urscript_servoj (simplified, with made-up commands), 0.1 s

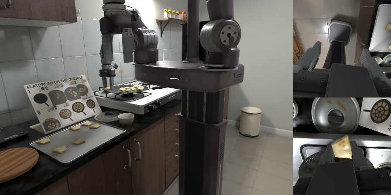R joints 95 48 11 95 1 26 -120, 24 -610 191, 0 0 -100, 42 -91 0, 42. L joints -32 5 15 106 0 55 32, 350 5 425, 0 0 -100, 0 -100 0, 94. Torso joints 879. Base. Camera 709 532 464, -64 -72 -26, -74 67 -4
right: servoj([1.6586, 0.8291, 0.1887, 1.6653, 0.0089, 0.4613, -2.0989])
right: rq_move(141)
left: servoj([-0.5584, 0.0922, 0.2552, 1.8428, 0.0019, 0.9519, 0.5572])
left: rq_move(0)
set_torso([0.879])
set_base([0.000, 0.000, 0.0000])

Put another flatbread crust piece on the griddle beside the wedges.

right: servoj([1.7472, 0.9323, 0.1230, 1.5151, 0.0047, 0.5578, -2.2097])
right: rq_move(152)
left: servoj([-0.5586, 0.0921, 0.2555, 1.8432, 0.0006, 0.9515, 0.5581])
